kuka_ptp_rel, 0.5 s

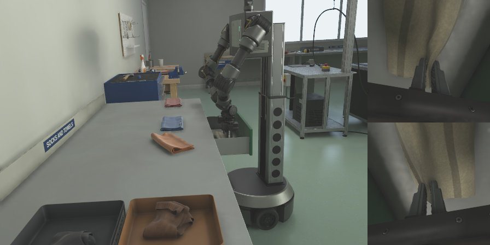R joints 37 5 -124 78 -40 -46 74, 198 -75 629, 3 -1 -100, 100 -9 3, 9. L joints 39 9 -124 80 -37 -45 60, 215 98 629, 3 0 -100, -100 9 -3, 10. Torso joints 868. Base. Camera 723 2016 1321, -10 -96 -27, -99 12 -5

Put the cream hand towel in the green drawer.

R: PTP_REL {A1 -0.32, A2 -0.26, A3 -0.18, A4 -1.13, A5 0.74, A6 0.52, A7 -0.74}
R: GRIP(5.1)
L: PTP_REL {A1 -0.39, A2 -0.25, A3 -0.26, A4 -1.24, A5 0.93, A6 0.60, A7 -0.83}
L: GRIP(5.5)
